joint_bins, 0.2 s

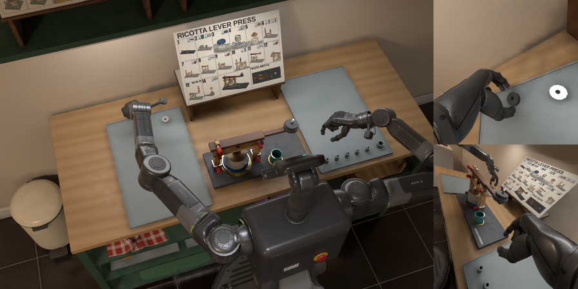R joints 88 103 -84 121 131 -48 -33, 352 -327 152, 1 37 -93, 76 60 25, 15, tips 15 26 124, 15 69 125, 7 43 74, -10 41 66, -22 39 60. L joints 97 26 -113 37 93 -43 27, 743 324 48, 0 0 -100, -99 -17 0, 47, tips 15 -16 124, 24 -78 125, 7 -78 125, -10 -40 66, -21 -39 60. Torso joints 231. Base. Camera -410 425 1708, 48 -19 -86, -35 -94 1

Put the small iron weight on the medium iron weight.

128 128 128 128 128 128 128 40 128 128 128 128 128 128 128 128 128 128 128 128 128 128 128 127 128 128 129 127 129 129 108 127 127 128 128 131 128 128 130 128 128 128 129 129 128 128 128 128 128 128
